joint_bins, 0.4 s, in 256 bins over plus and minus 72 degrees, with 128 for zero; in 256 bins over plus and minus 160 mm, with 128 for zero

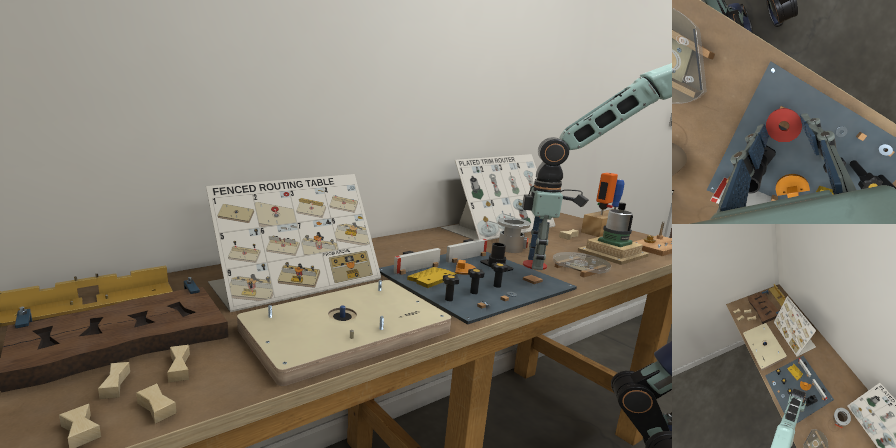R joints -13 29 -14 102 9 49 -3, 522 17 67, 1 0 -100, 3 100 0, 58. Torso joints 285. Base. Camera 798 1234 474, 21 -94 -28, -97 -22 2

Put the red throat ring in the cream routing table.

126 118 126 120 124 146 131 93 128 128 128 128
